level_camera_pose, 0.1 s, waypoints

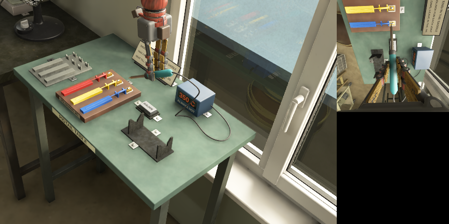R 33 706 1002, 10 99 -9, 72 -1 69, 21. Base. Camera 882, 7 65 76, 99 -10 0
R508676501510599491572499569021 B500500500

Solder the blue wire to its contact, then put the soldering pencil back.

R511688476481596520572500569000 B501500500
